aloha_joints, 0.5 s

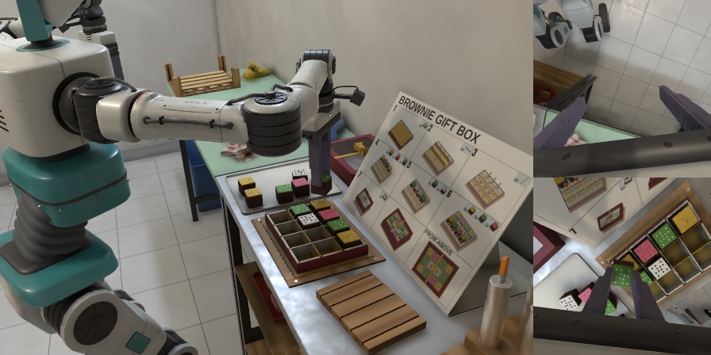R joints 88 70 -86 99 -91 92 106, 448 -398 108, 1 0 -100, -97 -23 -1, 32. L joints 104 70 -76 125 -70 108 -120, 330 290 237, 0 0 -100, 0 100 0, 128. Torso joints 335. Base. Camera -307 -999 620, 62 64 -47, 69 -72 -8
[1.809, 1.217, -1.331, 2.189, -1.218, 1.891, -2.101, 1.00, 1.529, 1.225, -1.498, 1.730, -1.582, 1.599, 1.844, 0.25, 0.335, 0.000, 0.000, 0.000]

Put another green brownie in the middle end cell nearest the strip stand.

[1.810, 1.216, -1.331, 2.190, -1.218, 1.892, -2.100, 1.00, 1.499, 1.472, -1.483, 1.861, -1.573, 1.585, 2.114, 0.25, 0.335, 0.000, 0.000, 0.000]
